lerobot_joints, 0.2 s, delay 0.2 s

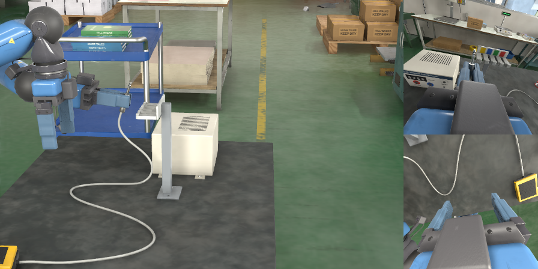R joints -5 2 113 0 -110 5, 446 -182 182, 7 0 -100, 0 -100 0, 94. L joints -41 -7 91 -86 -45 92, 528 34 201, 99 7 -13, 7 -100 0, 12. Torso joints 805. Camera 932 -1429 614, -14 94 -31, 99 15 0
{"right_j1.pos": -5.5, "right_j2.pos": 1.6, "right_j3.pos": 112.6, "right_j4.pos": -0.3, "right_j5.pos": -110.4, "right_j6.pos": 5.3, "right_grip.pos": 100, "left_j1.pos": -41.1, "left_j2.pos": -7.4, "left_j3.pos": 90.7, "left_j4.pos": -85.8, "left_j5.pos": -44.8, "left_j6.pos": 91.9, "left_grip.pos": 12, "t1.pos": 805.4}

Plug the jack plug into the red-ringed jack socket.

{"right_j1.pos": -5.5, "right_j2.pos": 1.7, "right_j3.pos": 112.6, "right_j4.pos": -0.4, "right_j5.pos": -110.4, "right_j6.pos": 5.3, "right_grip.pos": 100, "left_j1.pos": -35.2, "left_j2.pos": -11.4, "left_j3.pos": 99.1, "left_j4.pos": -54.5, "left_j5.pos": -44.4, "left_j6.pos": 64.8, "left_grip.pos": 0, "t1.pos": 805.4}
